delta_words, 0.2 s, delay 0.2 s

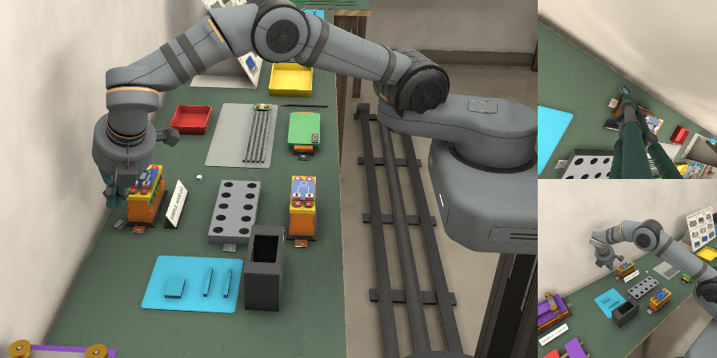R -285 671 978, -27 90 33, -91 -35 21, 3. Base. Camera 762, 0 54 84, 100 0 0

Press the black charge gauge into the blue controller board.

R left 15 down 34 away 19 tipaway 1 ccw 1 tipleft 1 open 4 B500500500
